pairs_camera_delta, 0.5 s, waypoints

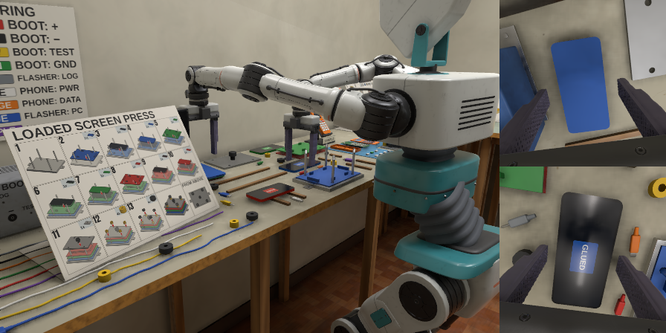R 184 -24 1365, 1 96 28, 70 19 -69, 95. L -166 -46 1275, 1 96 29, 78 -19 60, 95. Base. Camera 390, -1 -96 -28

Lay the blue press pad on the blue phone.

R: position x=-1 y=+10 z=+2 rotation rx=+0.1 ry=+0.0 rz=+0.0 grip=-22 | L: position x=+0 y=+0 z=+0 | base forward=+0 left=+0 turn_left=+0.0
